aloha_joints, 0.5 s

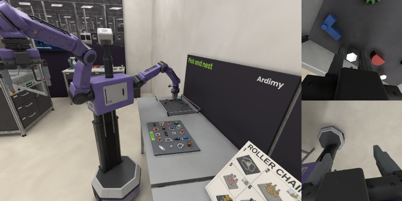R joints 157 -14 -72 77 78 -136 -11, 350 -472 1369, 0 0 -100, 0 -100 0, 94. L joints 151 56 -75 71 37 -60 -86, 128 779 910, 0 0 -100, -11 -99 0, 34. Torso joints 778. Base. Camera 996 -501 1515, -65 65 -39, 70 71 1
[2.633, 0.983, -1.311, 1.248, 0.653, -1.043, -1.495, 0.36, 2.746, -0.246, -1.250, 1.344, 1.366, -2.375, -0.184, 1.00, 0.778, 0.000, 0.000, 0.000]

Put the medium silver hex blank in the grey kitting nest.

[2.651, 0.951, -1.333, 1.262, 0.662, -1.068, -1.487, 0.00, 2.746, -0.245, -1.251, 1.344, 1.366, -2.374, -0.185, 1.00, 0.778, 0.000, 0.000, 0.000]
